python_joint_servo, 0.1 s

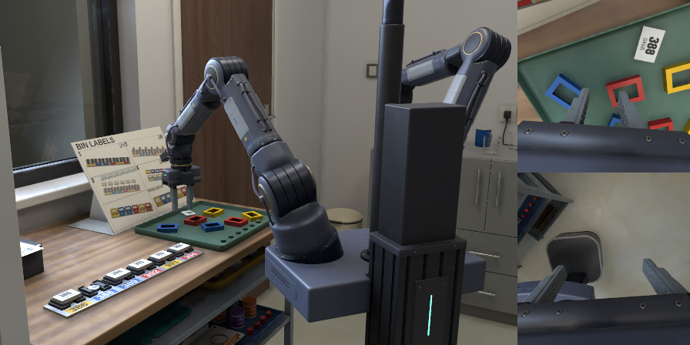R joints -14 -4 -15 111 -22 74 6, 337 -290 223, 0 0 -100, 0 -100 0, 110. L joints -2 39 -27 83 -3 55 2, 518 356 63, 0 0 -100, 32 -95 0, 41. Torso joints 488. Base. Camera -1039 678 523, 92 -34 -22, -34 -94 0
right.servo_j([-0.251, -0.067, -0.256, 1.939, -0.383, 1.286, 0.108])
right.gripper.move(0.110)
left.servo_j([-0.042, 0.685, -0.469, 1.447, -0.055, 0.954, 0.036])
left.gripper.move(0.041)
torso.move(0.488)
base.move(0.000, 0.000, 0.000)

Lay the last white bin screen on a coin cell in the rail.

right.servo_j([-0.251, -0.067, -0.256, 1.939, -0.382, 1.288, 0.107])
left.servo_j([-0.037, 0.811, -0.426, 1.245, -0.040, 1.037, 0.027])
